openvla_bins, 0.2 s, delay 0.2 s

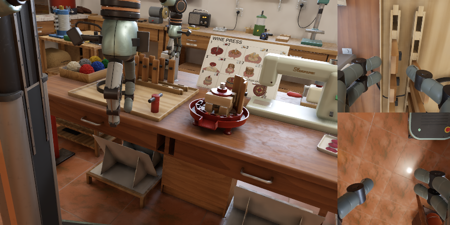R -87 -5 464, -8 94 32, 1 -32 95, 54, tips 0 -36 145, 12 35 146, -12 35 146. L 22 -292 1371, -8 91 41, -46 33 -83, 33, tips 0 26 146, 12 -24 146, -12 -24 146. Base. Camera 470, 8 -91 -41

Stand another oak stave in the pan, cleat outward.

128 128 128 128 128 128 111 128 128 128 128 128 128 128 128 128 127 137 132 128 128 128 36 128 125 128 128 130 128 128 131 128 128 128 128
